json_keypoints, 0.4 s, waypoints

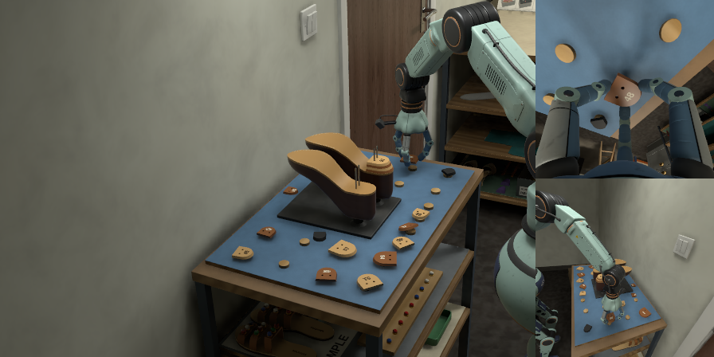R 455 -404 53, 0 0 -100, 7 -100 0, 42, tips 0 -30 146, 26 15 146, -24 14 146. Base. Camera -193 1382 1001, 48 -75 -47, -86 -50 -7
{"arm": {"points": [454.4, -403.6, 172.8, 452.2, -372.6, 52.8, 456.8, -434.8, 52.8], "thumb": [0.0, -29.7, 146.4], "index": [26.4, 15.2, 146.2], "middle": [-23.8, 13.8, 146.2]}, "base": [0.0, 0.0, 0.000]}

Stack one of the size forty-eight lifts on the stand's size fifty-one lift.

{"arm": {"points": [456.4, -355.4, 270.9, 462.3, -332.4, 150.8, 448.9, -378.4, 150.9], "thumb": [0.0, -19.7, 143.0], "index": [13.4, 7.4, 141.0], "middle": [-10.5, 5.7, 140.8]}, "base": [-0.3, 0.4, 0.000]}
